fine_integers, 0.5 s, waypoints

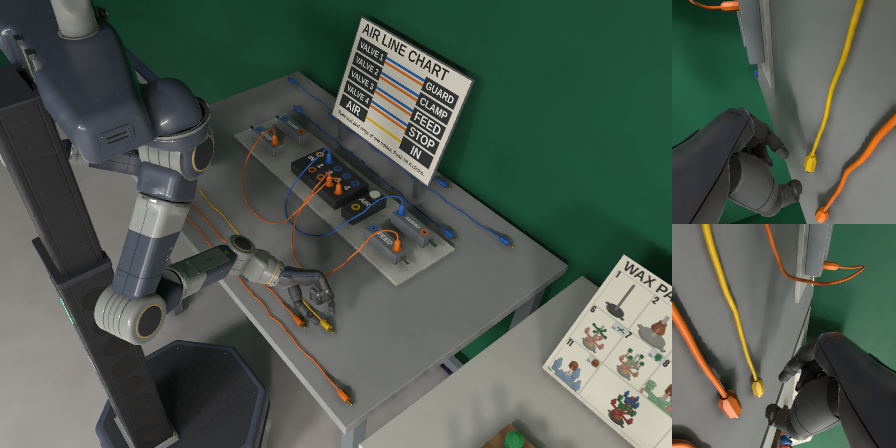R 274 -367 890, 0 -82 -58, 100 0 0, 15, tips 15 25 124, 16 68 125, 6 43 74, -10 40 66, -21 39 59. L 273 331 890, 0 82 -57, -100 0 0, 15, tips 15 -26 124, 15 -68 125, 6 -44 74, -10 -40 66, -21 -39 60. Base. Camera -221 -1030 1980, 45 56 -70, 79 -61 1
27403,-36692,88962,16428,16511,-8522,1538,1520,2533,12424,1552,6835,12509,582,4308,7365,-1005,4029,6604,-2123,3864,5902,27267,33051,88999,-16434,16436,8540,1520,1502,-2573,12403,1497,-6817,12514,603,-4370,7431,-966,-4000,6623,-2126,-3913,5967,0,0,0

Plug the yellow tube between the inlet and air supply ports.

27518,-36731,85928,16429,16507,-8538,1579,1539,2585,12375,1481,6843,12475,569,4332,7366,-1016,4024,6504,-2092,3868,5915,27408,32982,86075,-16445,16456,8513,1471,1522,-2598,12403,1470,-6774,12508,600,-4346,7421,-976,-3968,6534,-2107,-3915,5977,10,39,-4
